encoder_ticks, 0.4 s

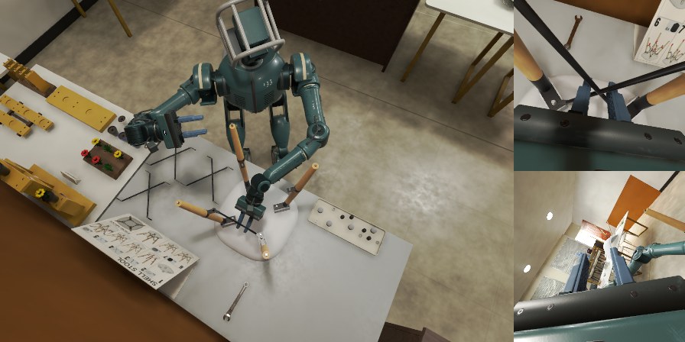R joints 93 52 -45 84 -25 65 13, 439 -166 1296, 1 100 9, 61 6 -79, 34. L joints 89 5 -94 64 -117 42 37, 668 -96 878, 64 -43 -64, -56 -83 0, 24. Torso joints 260. Base. Camera 922 10 2003, -40 -2 -91, 7 100 -6
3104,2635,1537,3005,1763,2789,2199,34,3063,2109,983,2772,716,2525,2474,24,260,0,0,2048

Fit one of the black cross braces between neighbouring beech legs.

3104,2635,1537,3004,1763,2789,2199,34,3059,2109,980,2773,704,2520,2482,0,260,0,0,2048
